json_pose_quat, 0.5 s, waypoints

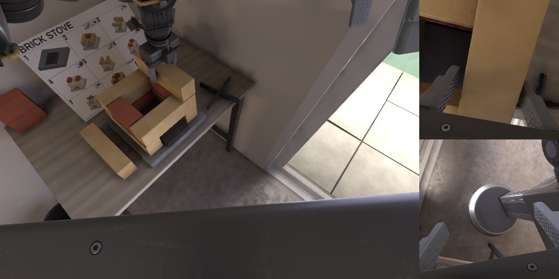R 321 -214 1245, -41 -21 -89, -90 25 35, 110. L 630 109 916, 12 11 -99, 69 -72 0, 74. Base. Camera 116 -5 1380, 47 -4 -88, -8 -100 0
{"right": {"position": [0.321, -0.214, 1.245], "rotation": [0.229, 0.612, -0.756, -0.049], "gripper": 0.110}, "left": {"position": [0.630, 0.109, 0.916], "rotation": [0.030, -0.924, -0.372, -0.078], "gripper": 0.074}, "base": [0.000, 0.000, 0.000]}

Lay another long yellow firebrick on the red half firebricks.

{"right": {"position": [0.320, -0.214, 1.246], "rotation": [0.228, 0.612, -0.756, -0.049]}, "left": {"position": [0.631, 0.145, 0.987], "gripper": 0.082}}
